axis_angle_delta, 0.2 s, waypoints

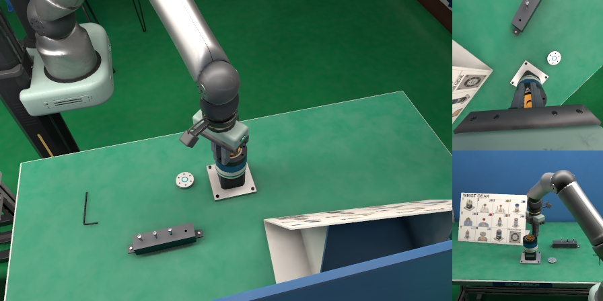R 387 -465 147, 0 0 -100, -65 76 0, 12. Camera 291 -962 827, 13 60 -79, 97 -23 -2

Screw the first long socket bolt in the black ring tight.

position: 0.2 -0.1 0.0; rotation: 0.00 0.00 1.00 24.0
